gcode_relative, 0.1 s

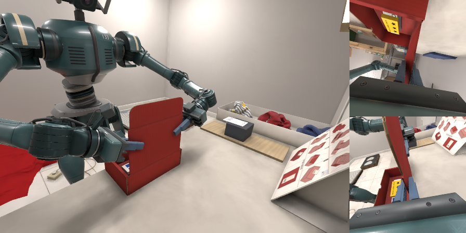R 533 -70 967, 1 91 -41, 100 -1 0, 7. L 537 84 965, -4 -90 -43, 100 -4 0, 12. Base. Camera 877 -311 1223, -61 70 -37, 73 68 7

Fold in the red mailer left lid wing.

T1 G91 G1 X0.0 Y0.0 Z0.0 A0.0 B0.0 C0.0 S4.2
T2 G91 G1 X0.0 Y-0.4 Z-0.3 A0.0 B0.0 C0.0 S6.4
